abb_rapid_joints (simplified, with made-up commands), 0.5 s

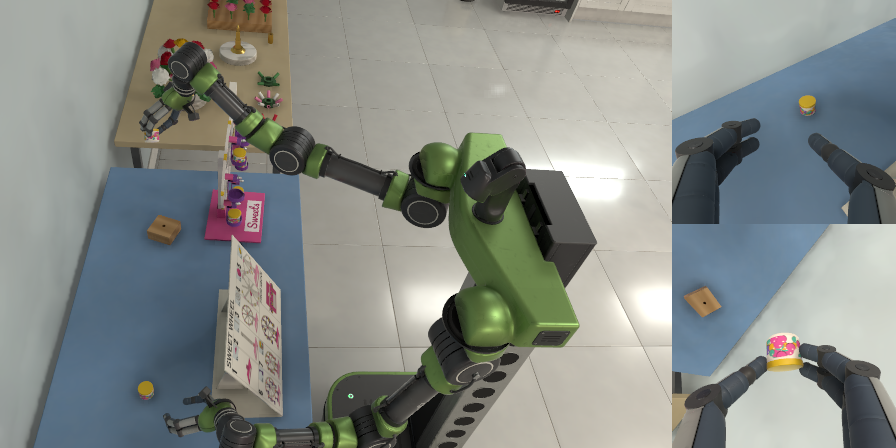R joints 22 87 41 -8 -113 -71, 811 -451 476, 59 29 -75, 42 68 60, 32, tips 0 -25 145, 12 24 146, -12 24 146. L joints 11 16 97 56 -94 31, 691 182 110, 81 -32 -48, -49 -83 -28, 52, tips 0 35 145, 12 -34 146, -12 -34 147. Torso joints 470. Base. Camera 518 814 1495, -14 -67 -73, -99 6 13
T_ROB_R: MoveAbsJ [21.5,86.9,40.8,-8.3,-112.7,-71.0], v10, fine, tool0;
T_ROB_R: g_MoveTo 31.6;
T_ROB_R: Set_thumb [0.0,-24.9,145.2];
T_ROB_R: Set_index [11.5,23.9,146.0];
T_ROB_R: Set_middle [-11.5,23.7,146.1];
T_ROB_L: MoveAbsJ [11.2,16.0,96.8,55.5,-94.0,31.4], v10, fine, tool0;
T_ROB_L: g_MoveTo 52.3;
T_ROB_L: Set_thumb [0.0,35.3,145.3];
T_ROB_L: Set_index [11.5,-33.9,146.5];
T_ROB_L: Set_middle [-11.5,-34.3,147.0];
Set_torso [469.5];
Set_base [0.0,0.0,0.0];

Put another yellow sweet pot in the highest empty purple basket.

T_ROB_R: MoveAbsJ [21.6,86.8,41.2,-8.3,-113.0,-71.1], v10, fine, tool0;
T_ROB_R: g_MoveTo 16.2;
T_ROB_R: Set_thumb [0.0,-14.2,142.6];
T_ROB_R: Set_index [11.5,16.3,144.0];
T_ROB_R: Set_middle [-11.5,14.7,143.4];
T_ROB_L: MoveAbsJ [3.3,32.9,71.0,59.1,-92.2,44.3], v300, fine, tool0;
T_ROB_L: Set_thumb [0.0,35.3,146.0];
T_ROB_L: Set_index [11.5,-34.0,146.4];
T_ROB_L: Set_middle [-11.5,-34.9,147.0];
